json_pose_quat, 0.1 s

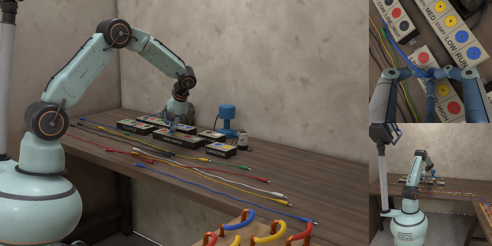R 534 -24 64, 11 45 -89, 45 -82 -36, 18, tips 0 -17 133, 14 8 133, -15 8 133. Base. Camera -747 -1244 560, 72 64 -26, 66 -75 -1
{"arm": {"position": [0.534, -0.024, 0.064], "rotation": [0.213, -0.948, -0.213, -0.104], "gripper": 0.018, "thumb": [0.000, -0.017, 0.133], "index": [0.014, 0.008, 0.133], "middle": [-0.015, 0.008, 0.133]}, "base": [0.000, 0.000, 0.000]}

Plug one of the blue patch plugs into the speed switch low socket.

{"arm": {"position": [0.535, -0.026, 0.068], "rotation": [0.108, -0.973, -0.196, -0.051], "thumb": [0.000, -0.018, 0.133], "index": [0.015, 0.009, 0.133], "middle": [-0.015, 0.009, 0.133]}}
